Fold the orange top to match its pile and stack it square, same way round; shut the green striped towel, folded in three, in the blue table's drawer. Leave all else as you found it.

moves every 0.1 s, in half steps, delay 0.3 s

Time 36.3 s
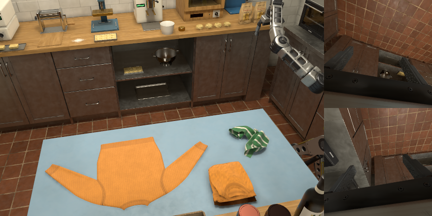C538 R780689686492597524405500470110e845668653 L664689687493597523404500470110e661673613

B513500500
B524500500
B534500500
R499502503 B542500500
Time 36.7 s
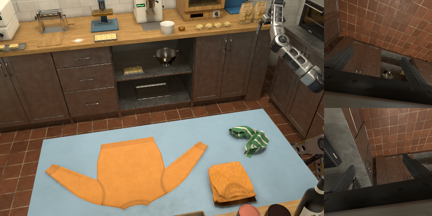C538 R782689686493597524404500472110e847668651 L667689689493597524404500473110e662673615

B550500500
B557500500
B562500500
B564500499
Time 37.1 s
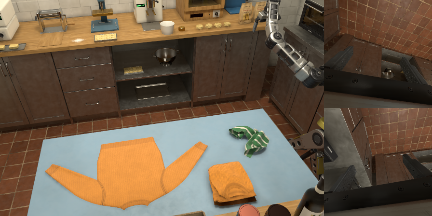C538 R778689699493597524404500472110e843668664 L663689703493597524404500473110e658673629

B565500499
B565500500
B564500500
B560500500
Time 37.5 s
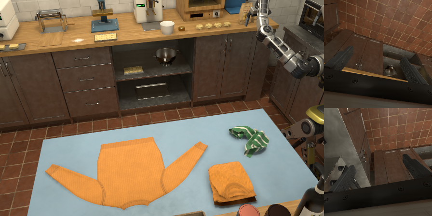C538 R771689725493597524404500472110e836668690 L655689729493597524404500473110e650673655

B554500500
B547500500
B539500500
B529500500
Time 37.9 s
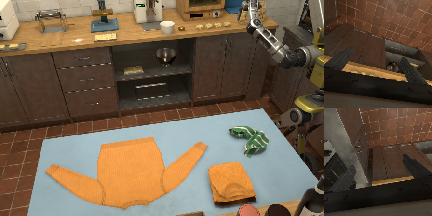C538 R763690753493597524404500472110e828668717 L648690756493597523404500473110e643673682

B519500500
B509500500
B504500502
B504500507
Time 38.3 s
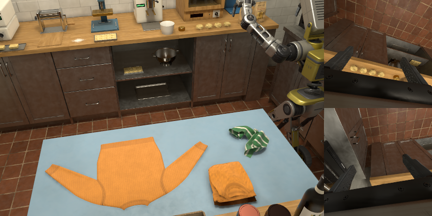C538 R758690770493597524404500472110e823668734 L643690774493597523404500473110e638673699

B509500515
B515500522
R497500503 B520500529
L498502501 B524501536
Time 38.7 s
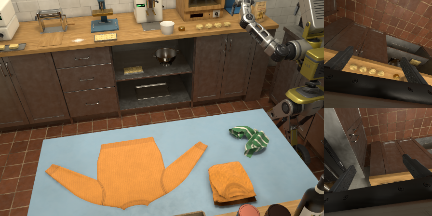C538 R757689772493597524404500472110e821668738 L641689775493597524404500472110e637673701

L497500499 B528501542
L497500499500498500500 B532502548
R498502501 B535502553
L498502501 B538502559
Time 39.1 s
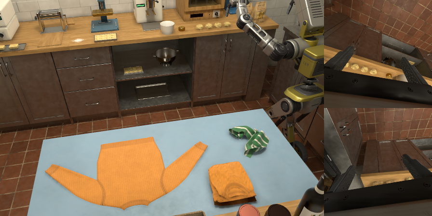C538 R744689782491597523407500463110e811668753 L629689774491597523407500464110e630673700

B542502564
B545503568
R498500501 B547503571
L499500498 B549503575
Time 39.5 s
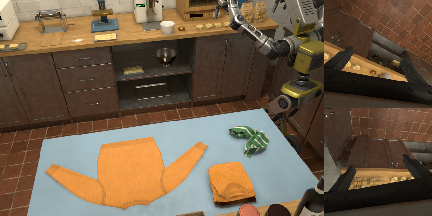C538 R722689793488597522413500451110e789668778 L609689770488597521413500451110e619673696

B550504578
L497500499 B552504580
B553504581
B554504582
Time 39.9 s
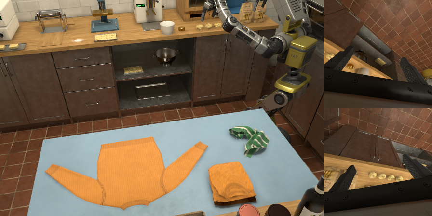C538 R680689806483597518427500431110e753668805 L576689756483597518428500431110e605673688

B554504582
B554504582
B553504582
B552504580
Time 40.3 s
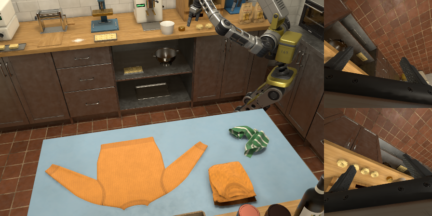C538 R635689808479597513447500415110e706668825 L547689734479597513447500415110e592673675

B551504578
B549504575
B547503572
B544503568
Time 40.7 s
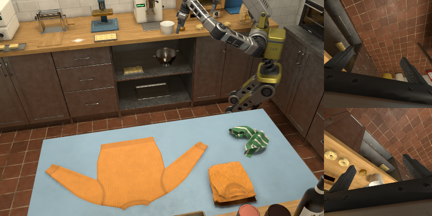C538 R590689799477597507470500405110e655668833 L524689705477597507470500405110e583673660

B541502563
B538502559
L501500502 B535502554
L501500502 B532501548
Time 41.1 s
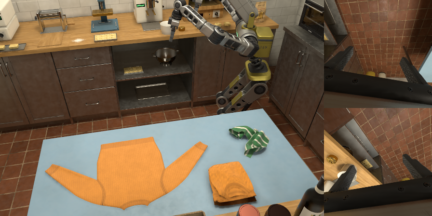C538 R554689782475597502492500400110e610668830 L510689675476597502492500400110e578673644

B528501542
B523501536
B519501529
R503498501 B515500522
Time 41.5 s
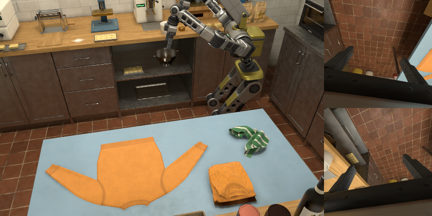C538 R530689764475597498509500400110e577668820 L504690651476597498509500400110e576673632

R501500504 L499498503 B510500515
L499498504 B505500508
hold
hold
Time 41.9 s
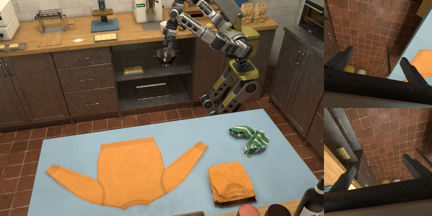C538 R518689752476597496518500402110e559668813 L503690637476597496518500402110e576673625

L500500500
hold
hold
L500500500 B501500500
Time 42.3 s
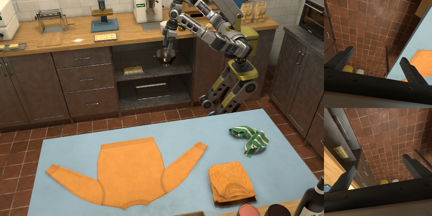C538 R516689751476597495519500402110e557668812 L503689636476597495520500402110e576673625

B505500500
B511500500
B518500500
B524500500
B529500501
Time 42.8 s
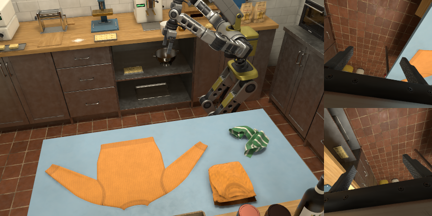C538 R516689750476597495519500402110e556668812 L502689636476597495520500402110e575673625

B534500501
B540500500
B545500500
B550500501
